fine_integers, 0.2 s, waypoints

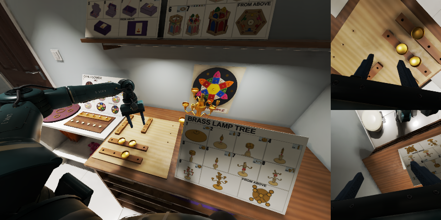R 349 -400 417, -1 0 -100, 0 100 0, 110. L 450 362 152, -7 -20 -98, -63 77 -11, 56. Base. Head 25 35. Camera 109 37 557, 74 35 -57, 42 -91 0
34912,-40038,41666,-1,-31276,22,11000,44983,36174,15193,9962,-28258,2441,5551,0,0,0,4365,6122

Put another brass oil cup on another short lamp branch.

34904,-40044,41657,-2,-31272,33,11000,41987,40522,11903,10450,-27004,2356,5550,-1,0,-2,4345,6117
